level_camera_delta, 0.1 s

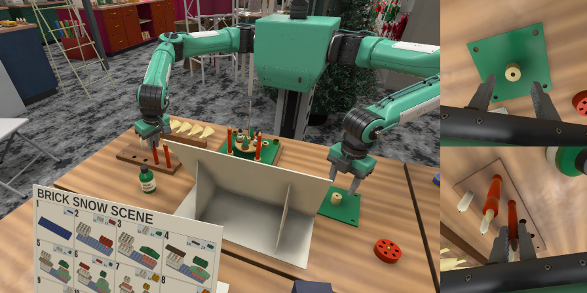R -256 499 730, -20 97 17, -65 0 -76, 14. L 351 527 536, 0 100 0, 60 0 -80, 54. Base. Camera 606, -2 57 82, 100 3 0

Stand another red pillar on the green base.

R500497500500500500486 L500500500 B500500500
